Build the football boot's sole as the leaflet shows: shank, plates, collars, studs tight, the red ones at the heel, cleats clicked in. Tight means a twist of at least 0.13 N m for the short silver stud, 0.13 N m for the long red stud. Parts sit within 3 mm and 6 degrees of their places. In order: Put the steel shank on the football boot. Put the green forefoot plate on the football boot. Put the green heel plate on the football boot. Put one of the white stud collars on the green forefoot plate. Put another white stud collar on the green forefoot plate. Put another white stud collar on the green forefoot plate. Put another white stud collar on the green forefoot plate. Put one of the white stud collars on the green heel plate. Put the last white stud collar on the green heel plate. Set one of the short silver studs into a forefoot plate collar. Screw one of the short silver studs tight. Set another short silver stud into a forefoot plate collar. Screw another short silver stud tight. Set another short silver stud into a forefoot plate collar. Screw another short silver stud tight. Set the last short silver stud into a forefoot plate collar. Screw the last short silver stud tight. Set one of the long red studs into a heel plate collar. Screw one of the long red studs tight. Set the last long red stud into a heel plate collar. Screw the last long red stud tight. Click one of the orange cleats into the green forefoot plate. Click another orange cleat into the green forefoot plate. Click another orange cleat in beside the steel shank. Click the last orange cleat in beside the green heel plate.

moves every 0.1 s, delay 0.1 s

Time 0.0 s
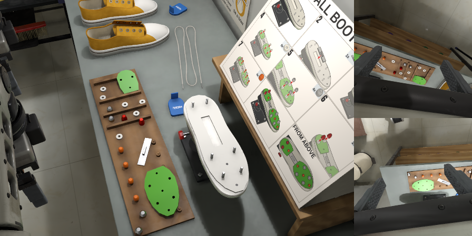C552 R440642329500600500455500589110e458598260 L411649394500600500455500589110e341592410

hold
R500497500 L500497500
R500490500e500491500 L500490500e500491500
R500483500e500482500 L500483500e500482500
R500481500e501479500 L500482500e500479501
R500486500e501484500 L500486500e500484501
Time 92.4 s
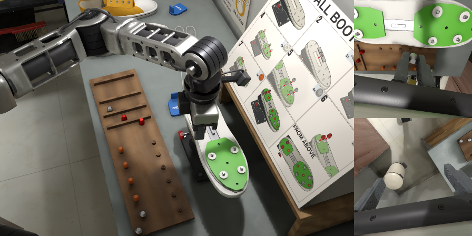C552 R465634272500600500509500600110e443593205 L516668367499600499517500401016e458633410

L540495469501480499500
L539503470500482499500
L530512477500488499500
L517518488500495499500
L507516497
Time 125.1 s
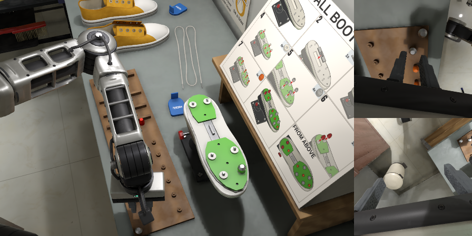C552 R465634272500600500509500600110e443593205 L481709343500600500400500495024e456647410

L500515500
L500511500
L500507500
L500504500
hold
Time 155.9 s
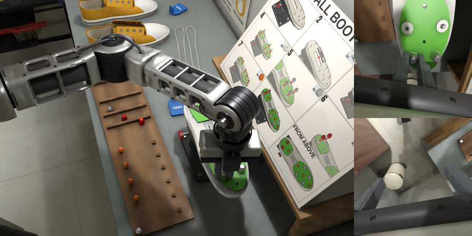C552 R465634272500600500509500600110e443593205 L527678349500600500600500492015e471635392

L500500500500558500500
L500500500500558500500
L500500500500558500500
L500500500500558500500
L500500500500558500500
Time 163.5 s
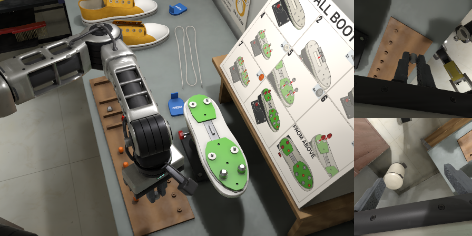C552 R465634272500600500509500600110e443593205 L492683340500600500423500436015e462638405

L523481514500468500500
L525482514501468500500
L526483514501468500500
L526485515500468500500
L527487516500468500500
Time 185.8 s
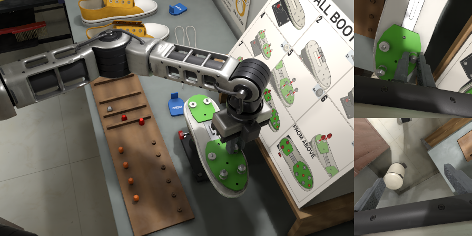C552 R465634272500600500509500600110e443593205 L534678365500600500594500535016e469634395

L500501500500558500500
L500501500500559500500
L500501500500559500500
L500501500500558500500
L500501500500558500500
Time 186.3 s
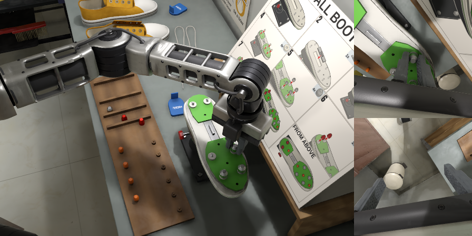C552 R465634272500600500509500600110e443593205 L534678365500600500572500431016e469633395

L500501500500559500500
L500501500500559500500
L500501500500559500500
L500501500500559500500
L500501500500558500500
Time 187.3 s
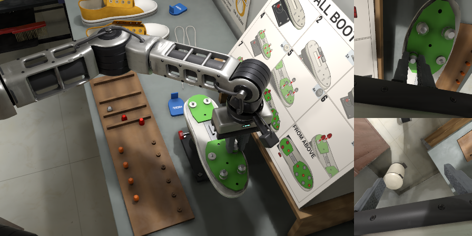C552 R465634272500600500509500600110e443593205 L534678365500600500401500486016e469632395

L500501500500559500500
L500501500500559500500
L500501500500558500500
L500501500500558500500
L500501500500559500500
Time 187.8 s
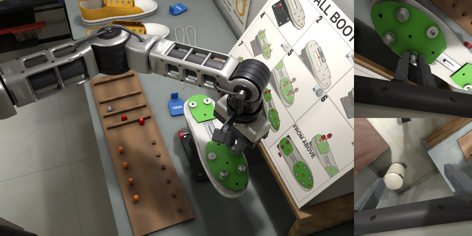C552 R465634272500600500509500600110e443593205 L534678365500600500444500583016e469632395

L500501500500557500500
L500501500500546500500
L500501500500533500510
L500501500500517500507
L500500500500505500500
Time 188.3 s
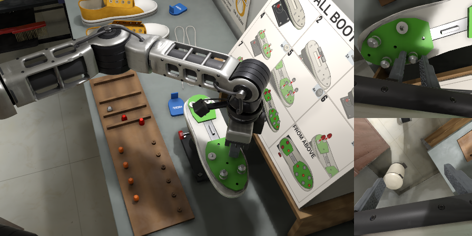C552 R465634272500600500509500600110e443593205 L534678365500600500526500597026e469632395

hold
L500499500500498500500
L500500500500487500500
L500500500500474500500
L500500500500459500500
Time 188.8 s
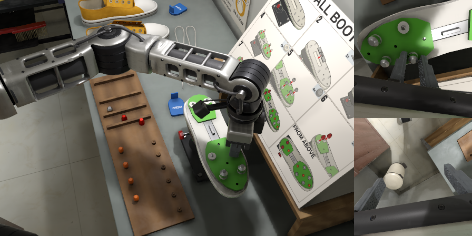C552 R465634272500600500509500600110e443593205 L534678365500600500513500599023e469632395

L500500500500448500500
L500500500500443500500
L500500500500442500500
L500500500500441500500e501498500
L500500500500441500500
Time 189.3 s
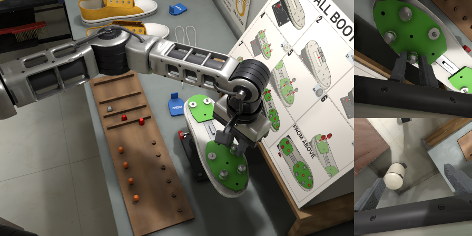C552 R465634272500600500509500600110e443593205 L534678365500600500423500564023e469632395

L500500500500442500500
L500501500500442500500
L500500500500441500500
L500500499500441500500
L500500499500442500500
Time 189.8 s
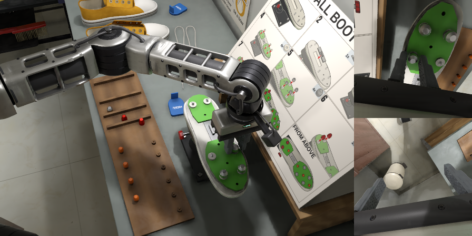C552 R465634272500600500509500600110e443593205 L534678365500600500409500458023e469632395

L500500500500442500500
L500500501500442500500
L500500500500442500500
L500500500500441500500
L500500500500441500500
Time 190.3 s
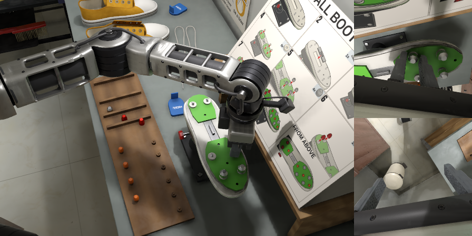C552 R465634272500600500509500600110e443593205 L534678365500600500498500400023e469633395

L500500500500442500500
L500500500500442500500
L500500500500441500500e500497501
L500500500501441500500
L500499500500442500500
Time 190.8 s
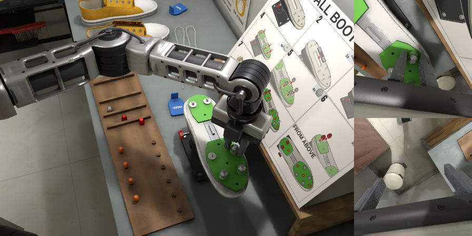C552 R465634272500600500509500600110e443593205 L534678365500600500590500455023e469633395

L500500500500442500500
L500501500500442500500
L500500500500444500500
L500500500500454500500
L500500500500467500486
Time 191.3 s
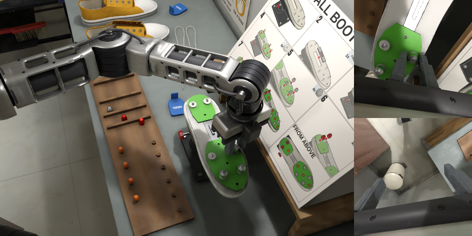C552 R465634272500600500509500600110e443593205 L534678365500600500582500558023e469634395

L500500500500482500500
hold
hold
hold
hold
L500500500500512500500
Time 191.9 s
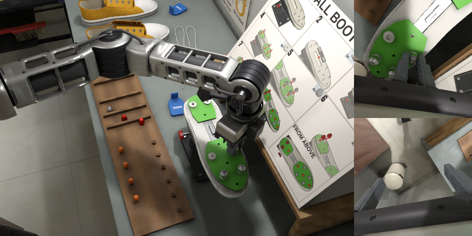C552 R465634272500600500509500600110e443593205 L534678365500600500567500575016e469634395

L500500500500526500500
L500500500500540500500
L500500500500551500500
L500500500500556500500
L500500500500557500500
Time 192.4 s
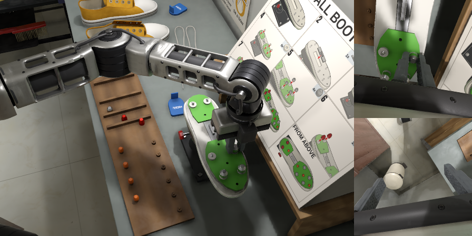C552 R465634272500600500509500600110e443593205 L534678365500600500599500515016e469634395

L500500500500557500500
L500500500500557500500
L500500500500557500500
L500500500500557500500
L500500500500557500500
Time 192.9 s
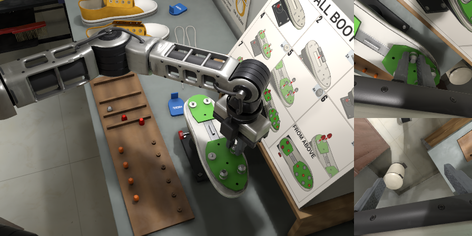C552 R465634272500600500509500600110e443593205 L534678365500600500559500419016e469633395

L500500500501557500500
L500500500501557500500
L500500500500557500500
L500500500500557500500
L500500500500557500500
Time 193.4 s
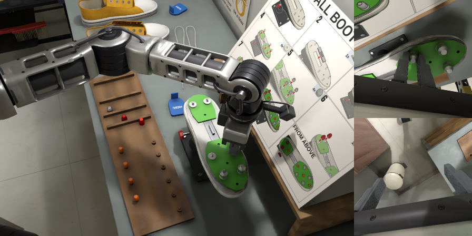C552 R465634272500600500509500600110e443593205 L534678365500600500456500410016e469633395

L500500500500558500500
L500500499500558500500
L500500499500557500500
L500500499500557500500
L500500499500557500500
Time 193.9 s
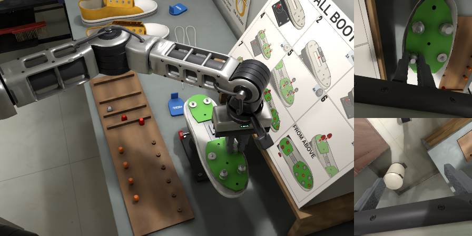C552 R465634272500600500509500600110e443593205 L534678365500600500400500499016e469632395

L500500500500557500500
L500500500500558500500
L500500500500558500500
L500500500500557500500
L501500500500555500500
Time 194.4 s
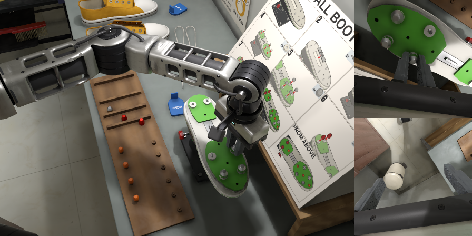C552 R465634272500600500509500600110e443593205 L534678365500600500452500588016e469632395

L501500500500546500500
L500500500500533500500
L500500500500518500500
L500500500500506500500
hold
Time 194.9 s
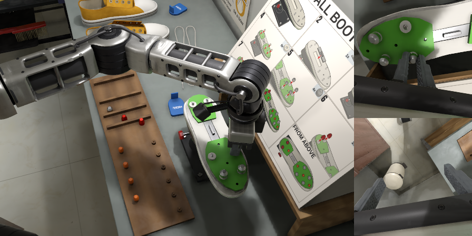C552 R465634272500600500509500600110e443593205 L534678365500600500513500599015e469632395

hold
L500500500500500500510
hold
hold
hold
L499494500
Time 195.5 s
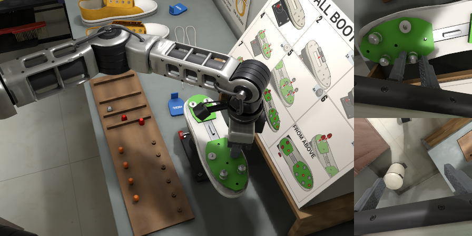C552 R465634272500600500509500600110e443593205 L534678365500600500514500599025e469632395

L499484501
L491477507500495500500
L477477516500486500500
L467482524500479500500
L461491529500476500500
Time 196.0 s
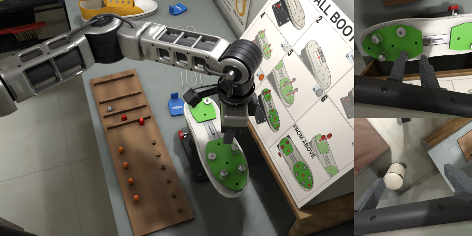C552 R465634272500600500509500600110e443593205 L527668370500600500499500600025e466629400

L459499530500474501500
L458504530500472501500
L458506530500471500500
L458508530499470500500
L459511530499469501500
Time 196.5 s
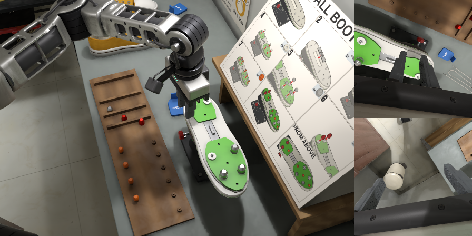C552 R465634272500600500509500600110e443593205 L505669386501600500449500586025e446630420

L460513529500469501500
L461514528500470501500
L461515528500470501500
L462517529500470500500
L462518528500470500500
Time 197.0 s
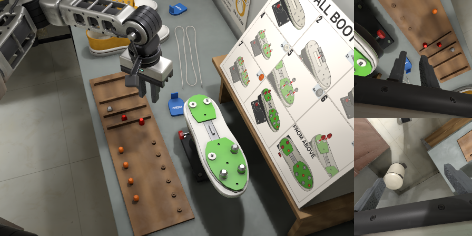C552 R465634272500600500509500600110e443593205 L483676402500600500410500543025e420631431

L462521527499471501500e453499503
L463523527499472501500e454500500
L465526526500472500500e457499497
L467529524500473500500
L470534522500476500500
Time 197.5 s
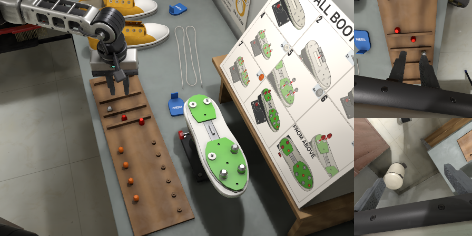C552 R465633272500600500509500600110e443593205 L462690417500600500401500489025e394630432

L475538518500479500500
L483535512500485500500
L492527507501493500500
L497517503
L500507500
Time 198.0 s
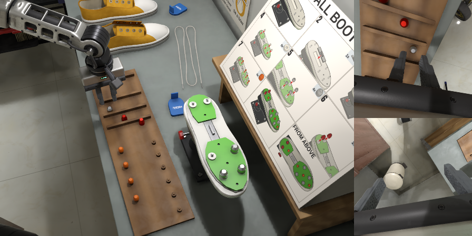C552 R465634272500600500509500600110e443593205 L452707424500600500408500462025e384628430

hold
L500500500
hold
L500504500
L500512500e503505501
L500516500
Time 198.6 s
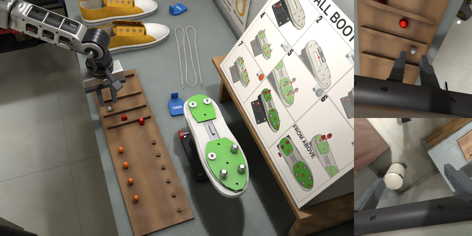C552 R465634272500600500509500600110e443593205 L453709424500600500408500462025e385628430

L500516500
L500513500
L500509500
L500505500
L500503500
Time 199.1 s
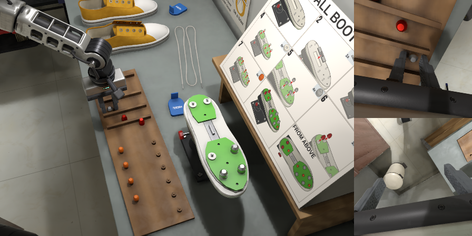C552 R465634272500600500509500600110e443593205 L453716424500600500408500462025e388629431

hold
hold
hold
L500500500500500500475
hold
hold
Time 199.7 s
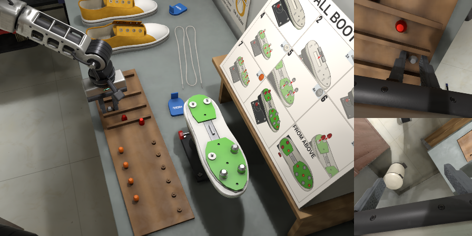C552 R465634272500600500509500600110e443593205 L453717424500600500408500462016e389629431

hold
L500494500
L500484500
L505473495500496500500
L513465488500490500500
